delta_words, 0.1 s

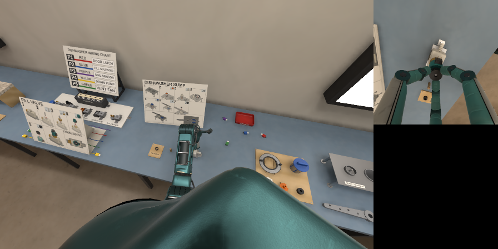R 28 776 415, -1 100 -1, -39 -1 -92, 24, tips 0 -20 153, 17 10 153, -18 11 152. Base. Head -49 54. Camera 1716, 0 81 58, 100 0 0

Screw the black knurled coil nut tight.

R near 1 tipnear 1 cw 17 close 15t500508496i491495495m508495496 B500500500
